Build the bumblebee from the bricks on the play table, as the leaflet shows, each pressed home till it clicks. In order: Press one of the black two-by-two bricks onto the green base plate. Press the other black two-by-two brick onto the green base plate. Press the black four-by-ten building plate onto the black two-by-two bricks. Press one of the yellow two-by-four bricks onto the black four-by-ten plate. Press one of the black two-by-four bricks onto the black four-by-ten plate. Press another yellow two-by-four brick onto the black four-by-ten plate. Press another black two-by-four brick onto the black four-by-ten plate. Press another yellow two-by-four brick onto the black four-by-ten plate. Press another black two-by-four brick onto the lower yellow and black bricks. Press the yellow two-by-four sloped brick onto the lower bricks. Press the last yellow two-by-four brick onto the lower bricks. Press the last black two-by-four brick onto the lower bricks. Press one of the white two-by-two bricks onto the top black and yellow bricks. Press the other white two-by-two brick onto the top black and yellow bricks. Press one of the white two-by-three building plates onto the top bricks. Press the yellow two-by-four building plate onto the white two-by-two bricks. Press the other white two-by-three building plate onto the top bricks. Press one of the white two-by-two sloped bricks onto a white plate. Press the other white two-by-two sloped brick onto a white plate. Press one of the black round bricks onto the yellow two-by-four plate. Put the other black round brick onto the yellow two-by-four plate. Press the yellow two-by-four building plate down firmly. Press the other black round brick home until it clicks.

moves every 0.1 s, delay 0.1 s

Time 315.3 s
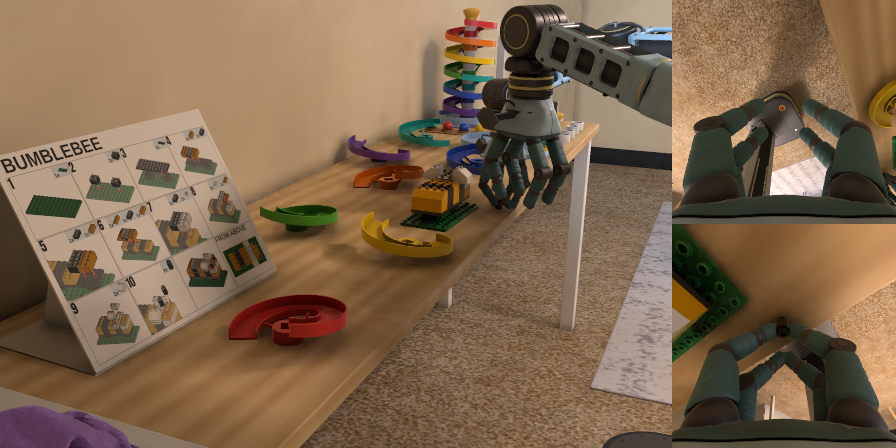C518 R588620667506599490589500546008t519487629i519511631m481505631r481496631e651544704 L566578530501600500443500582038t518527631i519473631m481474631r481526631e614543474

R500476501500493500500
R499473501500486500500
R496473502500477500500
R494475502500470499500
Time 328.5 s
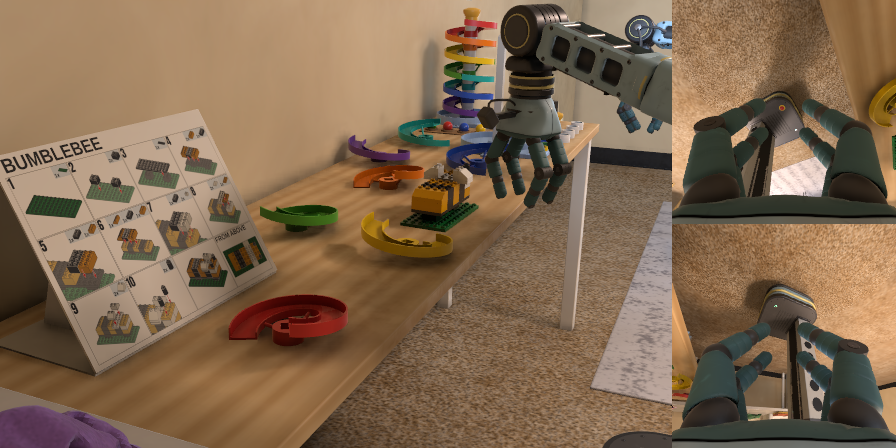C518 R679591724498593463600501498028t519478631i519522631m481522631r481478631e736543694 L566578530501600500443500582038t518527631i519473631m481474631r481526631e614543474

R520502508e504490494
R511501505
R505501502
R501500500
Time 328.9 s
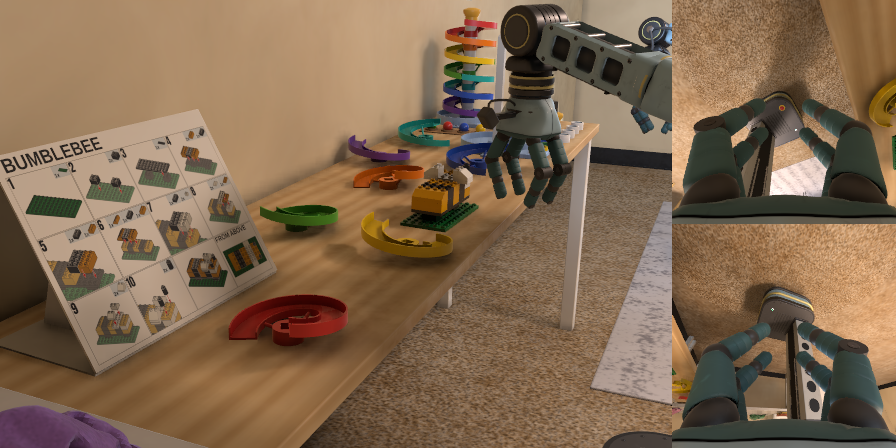C518 R687592728498593463600500495028t519478631i519522631m481522631r481478631e738540692 L566578530501600500443500582038t518527631i519473631m481474631r481526631e614543474

hold
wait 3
R499500499
hold
hold
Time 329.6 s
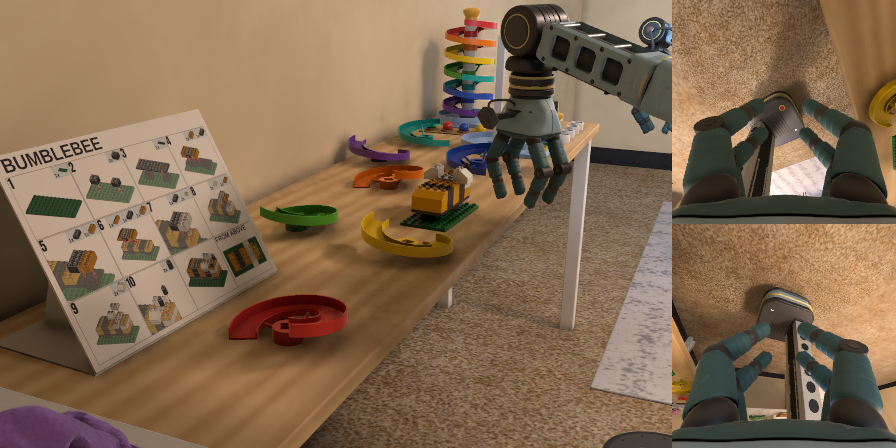C518 R687592728498593463600500495028t519478631i519522631m481522631r481478631e738540692 L566578530501600500443500582038t518527631i519473631m481474631r481526631e614543474

hold
hold
B505497500
B513492500
B522486500
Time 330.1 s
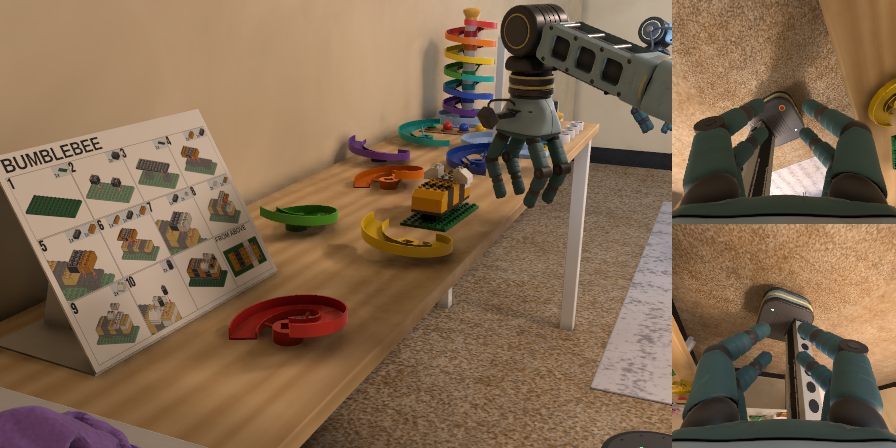C518 R686592728498593463600500495028t519478631i519522631m481522631r481478631e738540692 L566578530500600500443500582038t518527631i519473631m481474631r481526631e614543475

B531480501
B539475501
B545471500
B550468500
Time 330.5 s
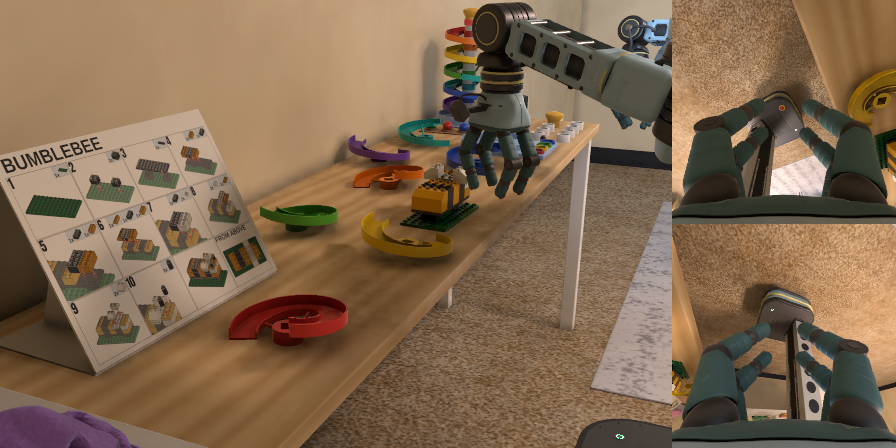C518 R678592741498593463600500495028t519478631i519522631m481522631r481478631e730540705 L559578543500600500443500582038t518527631i519473631m481474631r481526631e606543487

R500500500 B554465501
B557464501
B557463501
B556464501
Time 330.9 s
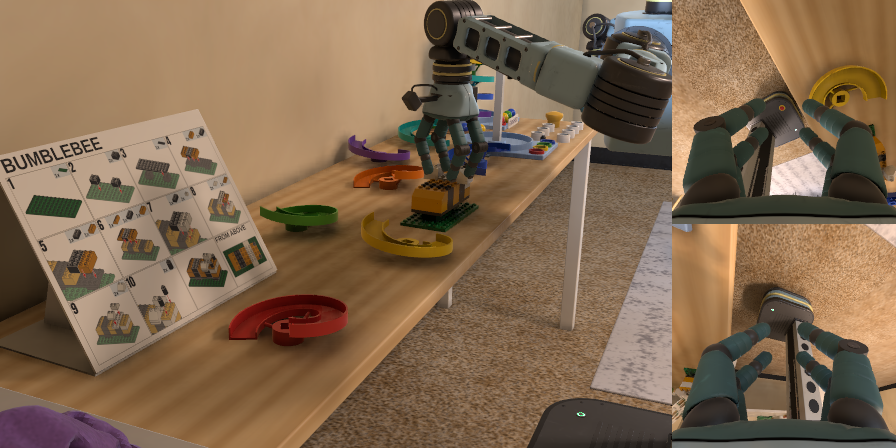C518 R662592767498593463600500495028t519478631i519522631m481522631r481478631e716540728 L542578569500600500443500582038t518527631i519473631m481474631r481526631e592543510

B554465501
B551468500
B545471500
B538476500
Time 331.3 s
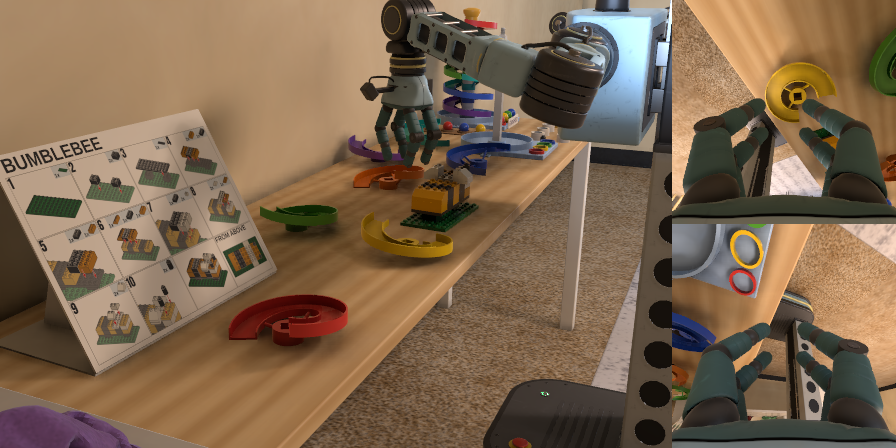C518 R647592791499593463600500495028t519478631i519522631m481522631r481478631e701540752 L528578592501600500443500582038t518527631i519473631m481474631r481526631e577543534

B531481501
B523486500
B513491500
hold
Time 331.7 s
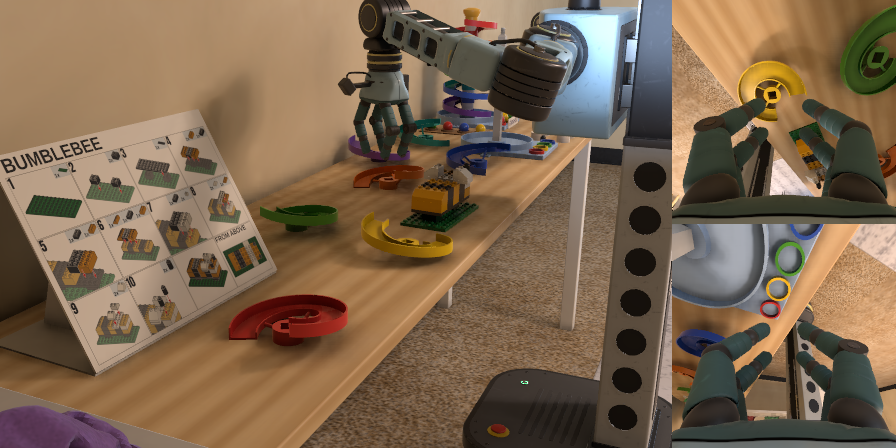C518 R639592803499593463600500495028t519478631i519522631m481522631r481478631e692540765 L520578604501600500443500582038t518527631i519473631m481474631r481526631e569543547

hold
hold
hold
hold
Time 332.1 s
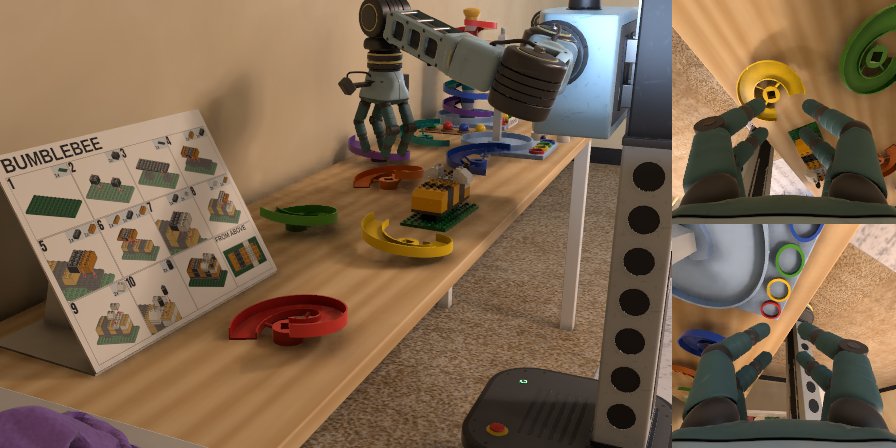C518 R639592803498593463600500495028t519478631i519522631m481522631r481478631e691540767 L520578604500600500443500582038t518527631i519473631m481474631r481526631e568543548

hold
hold
hold
R503501507
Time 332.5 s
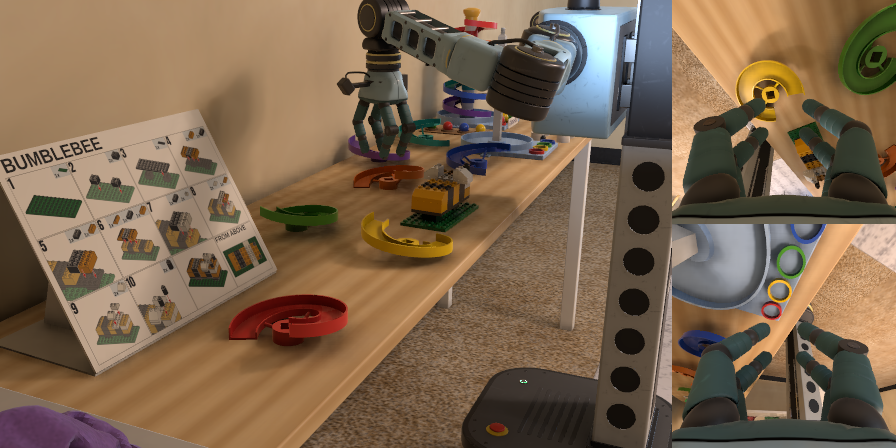C518 R639592803498593463600500495028t519478631i519522631m481522631r481478631e691540767 L520578604501600500443500582038t518527631i519473631m481474631r481526631e568543549

R505503517
R508506530
R511508541
R514511551
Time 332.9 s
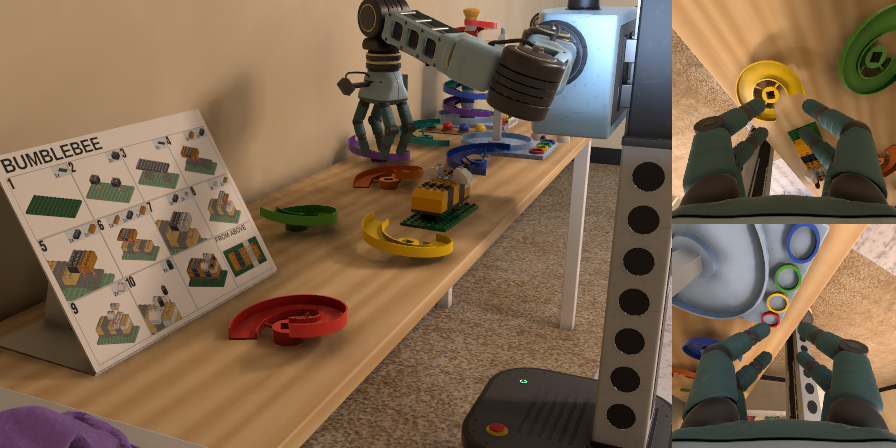C518 R641593810498593462600500495028t519478631i519522631m481522631r481478631e689540769 L520578604501600500443500582038t518527631i519473631m481474631r481526631e568543549

R516513556
R515515554
R514517547
R510520534
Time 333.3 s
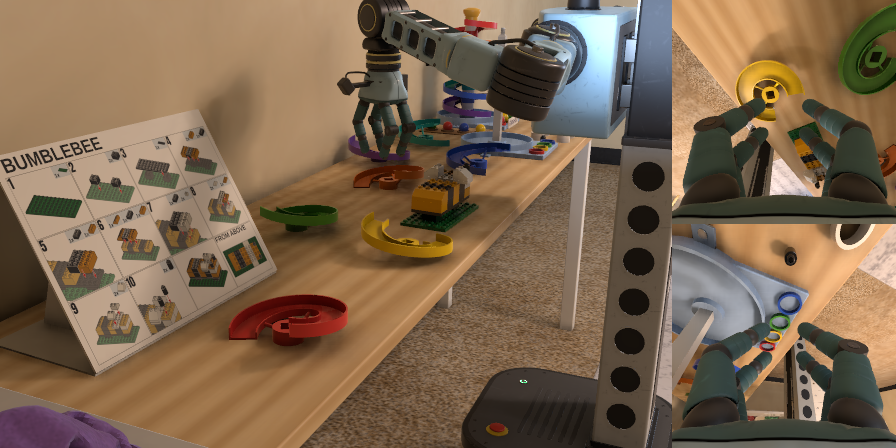C518 R646598829498592462600500495028t519478631i519522631m481522631r481478631e677540779 L520578604501600500443500582038t518527631i519473631m481474631r481526631e568543549

R507522521
R504520510
R502516503
R501509500
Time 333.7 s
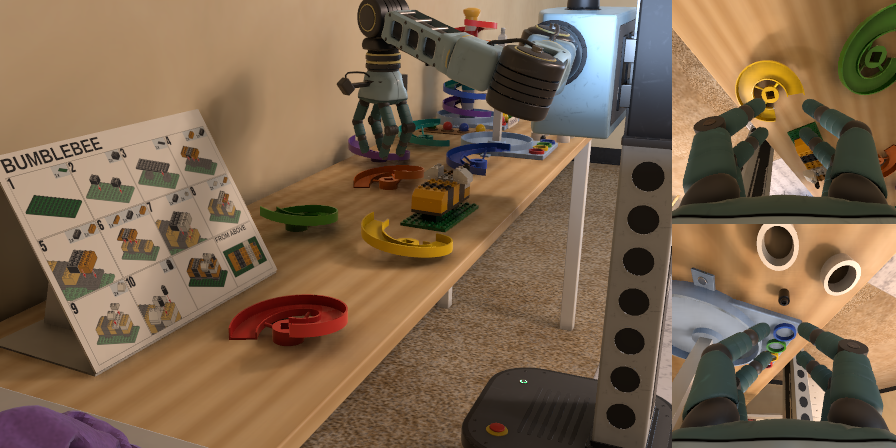C518 R648605837498592462600500495028t519478631i519522631m481522631r481478631e666542784 L520578604501600500443500582038t518527631i519473631m481474631r481526631e568543549

hold
hold
hold
hold
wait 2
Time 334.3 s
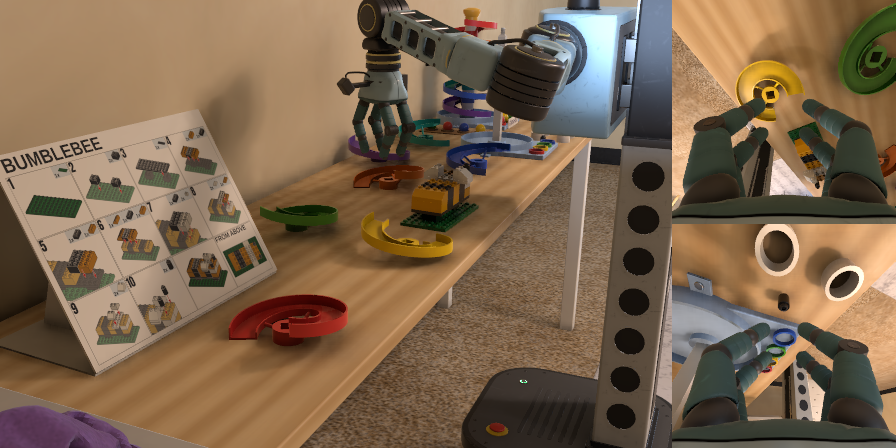C518 R648607837498593463600500495028t519478631i519522631m481522631r481478631e666542784 L520578604501600500443500582038t518527631i519473631m481474631r481526631e568543549

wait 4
R501506498
R501513498501501500500
R500520498
R500522498
R500519499
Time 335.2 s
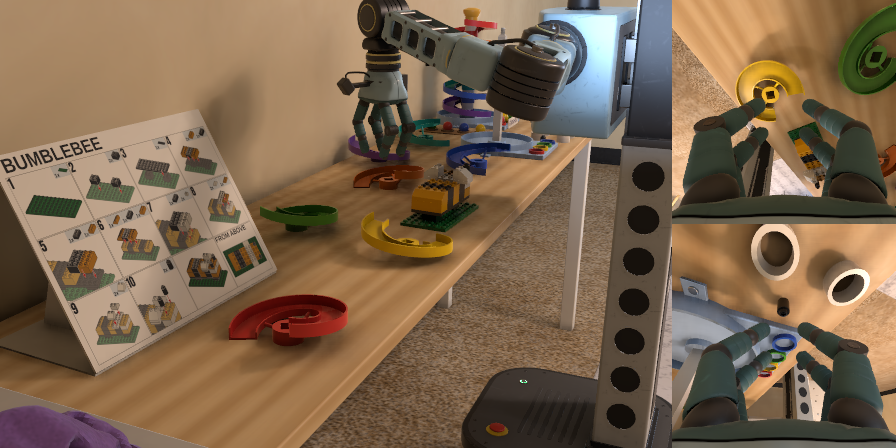C518 R648611837498593463600500495028t519478631i519522631m481522631r481478631e666543784 L520578604501600500443500582038t518527631i519473631m481474631r481526631e568543549

R501515499
R501510499
R501507499
hold
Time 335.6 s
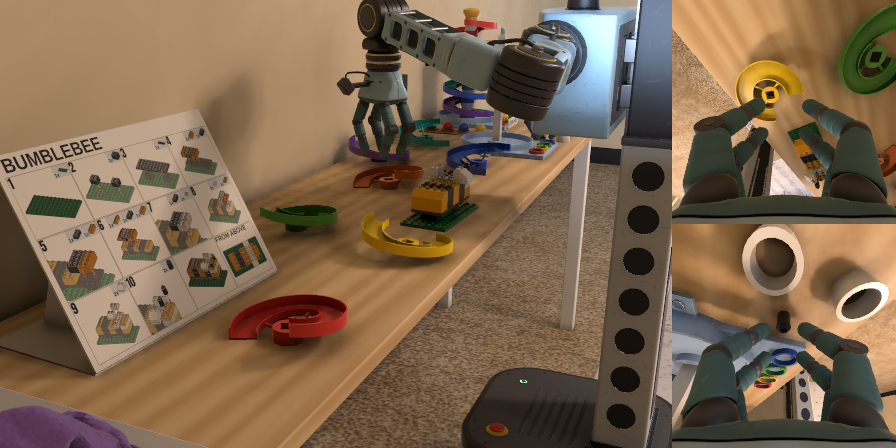C518 R648618836498593463600500494028t519478631i519522631m481522631r481478631e664544785 L520578604501600500443500582038t518527631i519473631m481474631r481526631e568543549

hold
hold
Rt500504500i500495500m500494500r500506500
hold
Rt500504500i500495500m500494500r500506500
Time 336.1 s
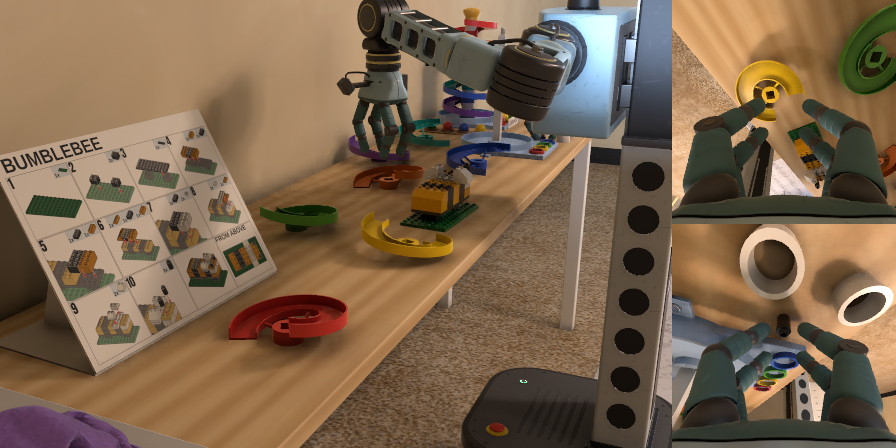C518 R648619836498593463600500494026t519479631i519521631m481521631r481479631e663544785 L520578604501600500443500582038t518527631i519473631m481474631r481526631e568543549

Rt500504501i500495500m500494500r500506500
Rt500504501i500495500m500494500r500506500
Rt500505500i500495500m500494500r500506500
Rt500506500i500495500m500494500r500506500
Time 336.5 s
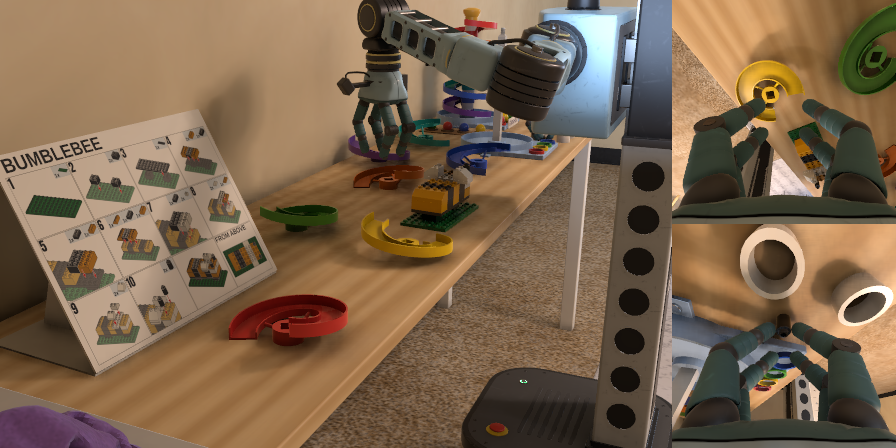C518 R648619836498593464600500494016t519484631i519516631m481515631r481486631e663544785 L520578604501600500443500582038t518527631i519473631m481474631r481526631e568543549

Rt500501500i500500499m500494500r500506500
Rt500500499i500500499m500494500r500506500
Rt500509496i500487495m500490495r500510495
Rt500522489i500468483m500473482r500527482
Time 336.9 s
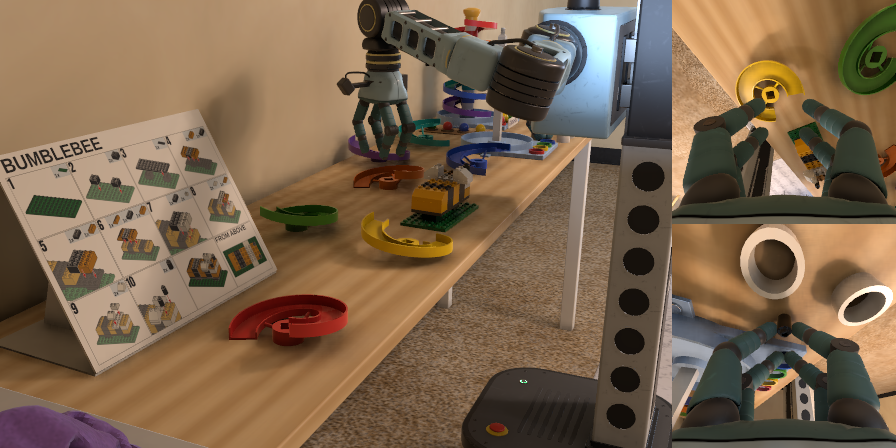C518 R648619836498593464600500495014t519486632i519515632m481507632r481493632e663544785 L520578604501600500443500582038t518527631i519473631m481474631r481526631e568543549

Rt500532480i500455466m500461465r500539465
Rt500533478i500454462m500460462r500540462
hold
Ri500454461
